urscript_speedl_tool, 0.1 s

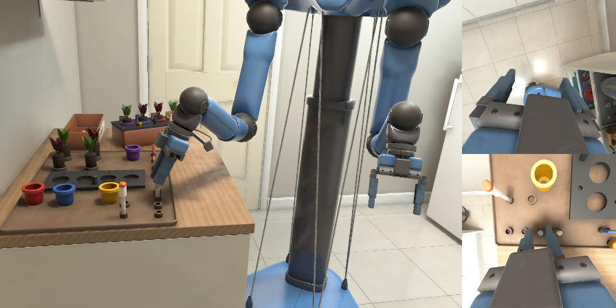R -172 418 983, -40 91 -15, -36 0 93, 28. L 420 418 873, -9 93 -36, -97 1 25, 94. Base. Camera 495, 2 33 94, 100 -5 0

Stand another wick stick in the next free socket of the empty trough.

speedl(in_tool([-0.038, -0.002, 0.049, 0.00, 0.00, 0.00]), a=5) # right
rq_move(179) # right
speedl(in_tool([0.000, 0.000, 0.000, 0.00, 0.00, 0.00]), a=5) # left
rq_move(0) # left
set_base([0.000, 0.000, 0.00])
